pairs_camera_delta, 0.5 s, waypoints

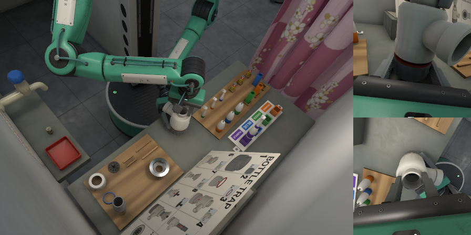R 20 -24 906, -12 50 86, -97 -26 1, 41. L 6 27 1001, 31 88 -36, -94 22 -26, 71. Base. Camera 1696, 11 -49 -86

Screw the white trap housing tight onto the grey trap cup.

R: position x=+0 y=+0 z=+0 rotation rx=-7.5 ry=+29.3 rz=+50.5 grip=-6 | L: position x=+0 y=+0 z=+0 rotation rx=-0.1 ry=+0.3 rz=-0.1 grip=-6 | base forward=+0 left=+0 turn_left=+0.0
